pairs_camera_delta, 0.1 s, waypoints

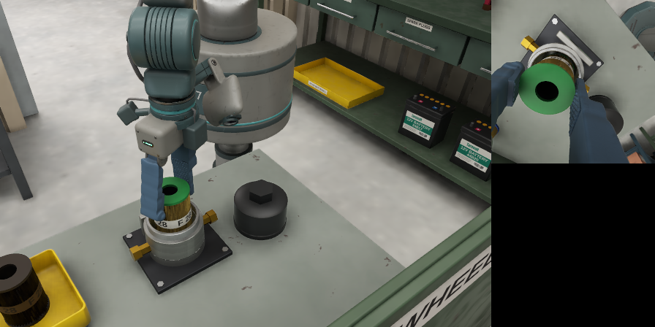R -102 39 676, -1 78 62, 49 -54 68, 63. Base. Camera 567, 1 -78 -62

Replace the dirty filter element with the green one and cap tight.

position x=-1 y=+20 z=+17 rotation rx=+0.4 ry=+0.2 rz=-0.6 grip=-9 | base forward=+0 left=-1 turn_left=+0.0
